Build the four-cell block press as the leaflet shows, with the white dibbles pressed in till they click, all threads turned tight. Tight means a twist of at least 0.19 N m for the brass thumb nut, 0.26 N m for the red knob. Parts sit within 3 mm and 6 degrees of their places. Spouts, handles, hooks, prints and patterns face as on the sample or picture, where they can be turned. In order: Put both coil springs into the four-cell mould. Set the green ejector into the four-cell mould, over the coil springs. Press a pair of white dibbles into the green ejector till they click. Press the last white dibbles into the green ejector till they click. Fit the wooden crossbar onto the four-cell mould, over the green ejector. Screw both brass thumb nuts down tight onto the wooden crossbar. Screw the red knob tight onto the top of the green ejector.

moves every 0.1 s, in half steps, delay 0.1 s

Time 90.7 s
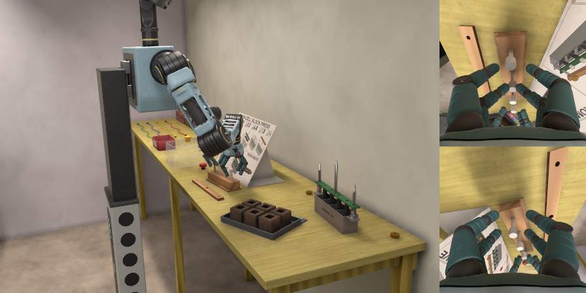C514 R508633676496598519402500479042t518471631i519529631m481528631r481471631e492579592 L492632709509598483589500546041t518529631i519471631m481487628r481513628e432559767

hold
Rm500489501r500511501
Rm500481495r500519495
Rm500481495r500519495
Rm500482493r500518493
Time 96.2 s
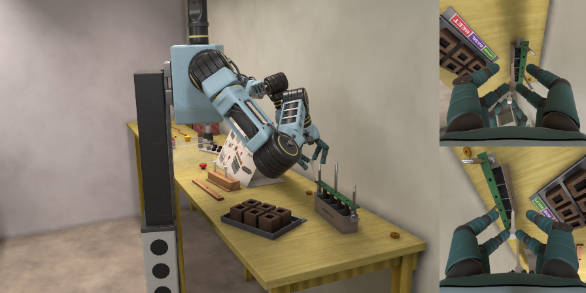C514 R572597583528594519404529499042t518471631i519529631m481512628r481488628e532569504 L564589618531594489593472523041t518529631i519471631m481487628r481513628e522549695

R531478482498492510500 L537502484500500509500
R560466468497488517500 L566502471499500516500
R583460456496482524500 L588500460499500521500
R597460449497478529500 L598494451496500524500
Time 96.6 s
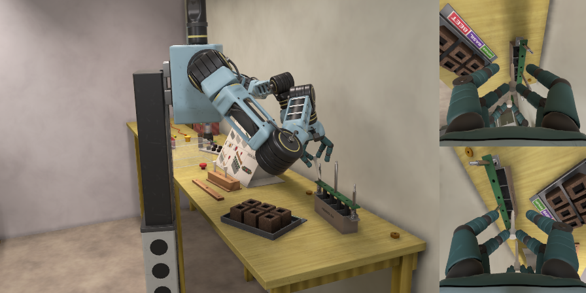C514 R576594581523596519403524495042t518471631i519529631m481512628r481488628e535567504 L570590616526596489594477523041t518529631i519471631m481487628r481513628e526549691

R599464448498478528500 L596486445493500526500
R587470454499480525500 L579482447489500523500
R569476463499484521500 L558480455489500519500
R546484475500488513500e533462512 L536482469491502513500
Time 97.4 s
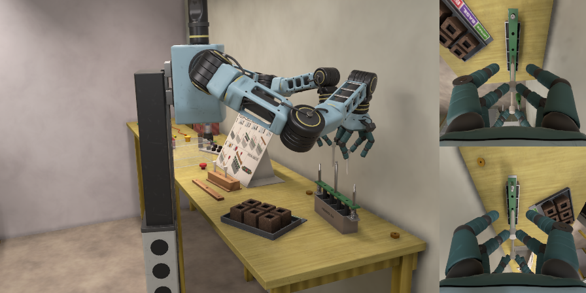C514 R600586568496598518403500477042t518471631i519529631m481512628r481488628e548553508 L591586603504598482597500523041t518529631i519471631m481487628r481513628e541546671

hold
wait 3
R496500502 L497498504
hold
hold
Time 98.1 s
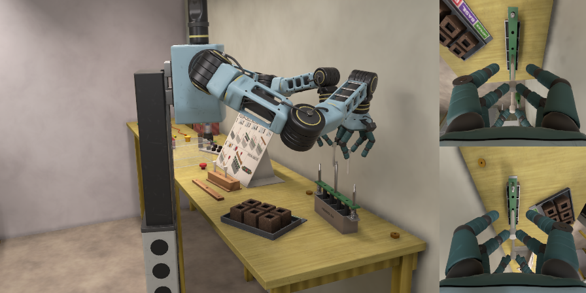C514 R600586568496598518403500477042t518471631i519529631m481512628r481488628e548553508 L592586603505598481597500524041t518529631i519471631m481487628r481513628e541546671

R496498502
hold
L497500499
hold
R498508501 L496508502
R497524499 L496524504
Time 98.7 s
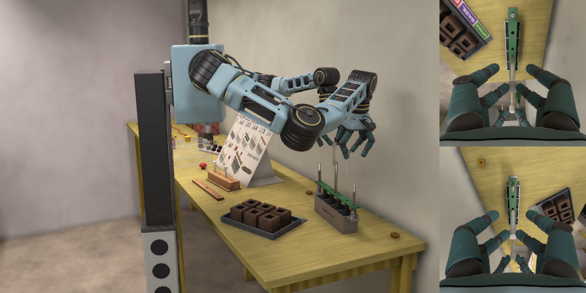C514 R600586569496598518403500477042t518471631i519529631m481512628r481488628e548553508 L592586603505598481597500524041t518529631i519471631m481487628r481513628e541546671

R496544500 L496542506
R496560500 L496558506
R498564501502500499500 L497564504
R498562501 L497562504
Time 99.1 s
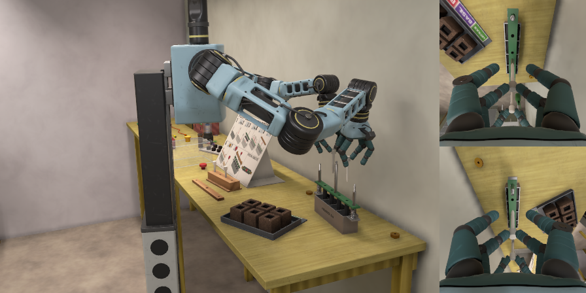C514 R600594569496598518403500477042t518471631i519529631m481512628r481488628e547555507 L591594603505598481597500524041t518529631i519471631m481487628r481513628e540548672

R497550499 L498548501
R496534500 L496534502500500500500
R497520499 L496518500
hold
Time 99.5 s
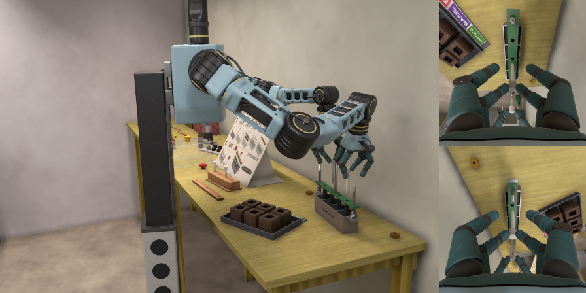C514 R600602569496598519403500477042t518471631i519529631m481512628r481488628e545558507 L591602604504598481597500523041t518529631i519471631m481487628r481513628e538551671

L498502501
L498500501
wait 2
R497514499 L498516501
R497532499 L499532503
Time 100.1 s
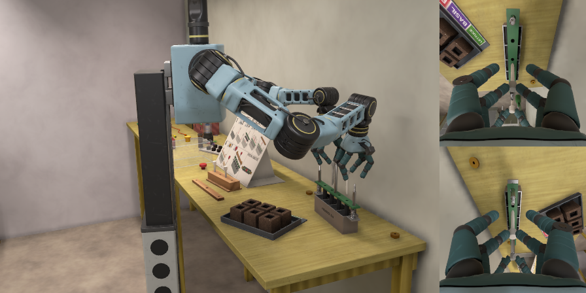C514 R600603569496598519403501477042t518471631i519529631m481512628r481488628e545558507 L591603604505598481597500523041t518529631i519471631m481487628r481513628e538552671

R497546499 L496546502
R498552501 L496552502
R498554501 L496554502
R497554499 L498554501
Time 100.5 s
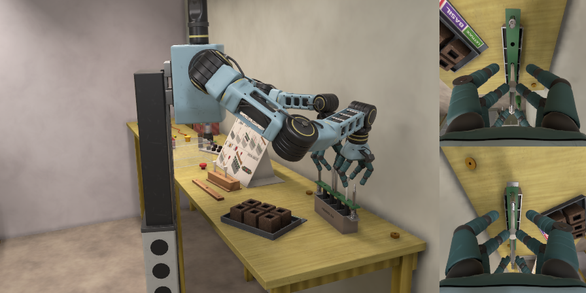C514 R600610568496598519403500477042t518471631i519529631m481512628r481488628e544560508 L591610604504598481597500523041t518529631i519471631m481487628r481513628e537554670

R496554500 L498554501
R496552500 L498550501
R498546501 L496546502
R498542501 L496542502
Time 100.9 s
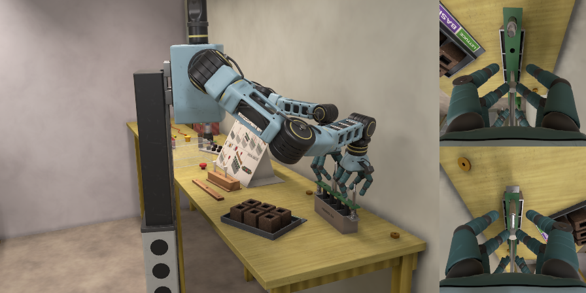C514 R600618568496598520403501477042t518471631i519529631m481512627r481488627e543562509 L592618604505598481597500523041t518529631i519471631m481488627r481512627e536557669

R501540502 L501544502
R501534502 L503534501
hold
R496516502496500500500
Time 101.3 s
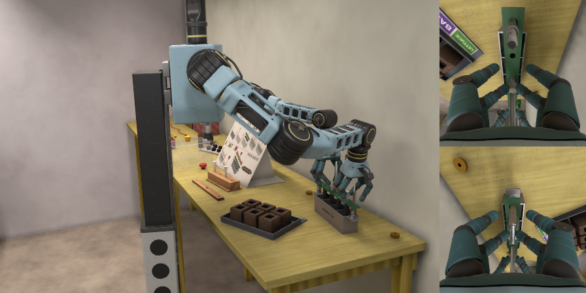C514 R600623568496598520403501477042t518471631i519529631m481511627r481488627e542563510 L592623604505598480597500523041t518529631i519471631m481488627r481513627e535558668

hold
L498512501
hold
hold
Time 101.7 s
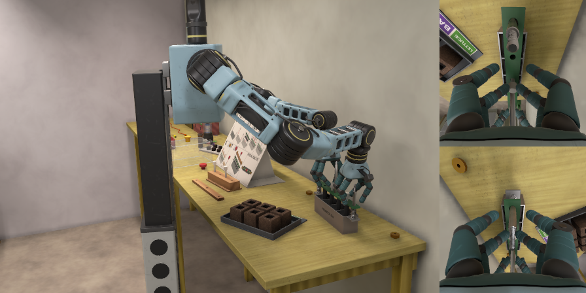C514 R600624568496598519403501477042t518471631i519529631m481511627r481488627e542563511 L591624604505598480597499523041t518529631i519471631m481488627r481513627e535558668

R496516502 L498516501504500503500
R496524502 L498522501505500502500
R496528502 L498528501
R498530501496500502500 L498528501
L498524501
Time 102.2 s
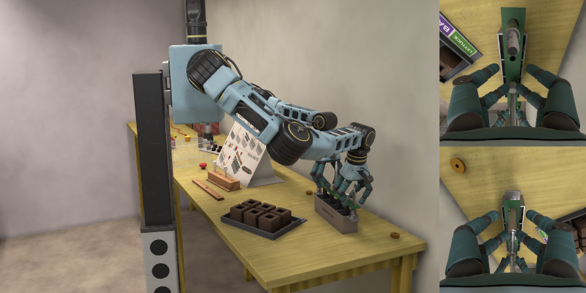C514 R600625568496598519403501477042t518471631i519529631m481511627r481488627e542563511 L591625604505598482597499523041t518529631i519471631m481488627r481513627e535559667

hold
hold
L500514500504500503500
hold
